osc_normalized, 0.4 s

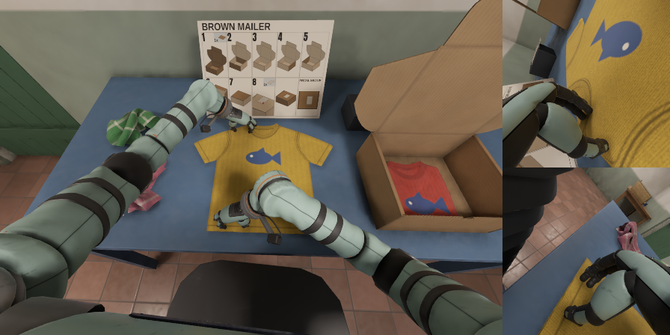R 281 76 16, 0 0 -100, -6 100 0, 39, tips 13 13 104, 18 65 106, 3 65 105. L 620 94 14, 26 1 -96, -5 100 -1, 40, tips 13 -13 105, 18 -65 105, 3 -66 105. Base. Head 6 52. Camera 124 8 566, 53 6 -85, 10 -100 -1

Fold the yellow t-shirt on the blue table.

[-0.001, 0.005, -0.022, 0.000, 0.000, 0.000, 0.00, 0.000, 0.000, 0.000, 0.000, 0.000, 0.000, 0.000, 0.000, 0.000, -0.002, -0.002, 0.002, 0.000, 0.000, 0.000, -0.04, 0.000, 0.000, 0.000, -0.003, -0.010, -0.006, 0.000, 0.000, 0.000, 0.000, 0.000, 0.000, 0.000, 0.000]
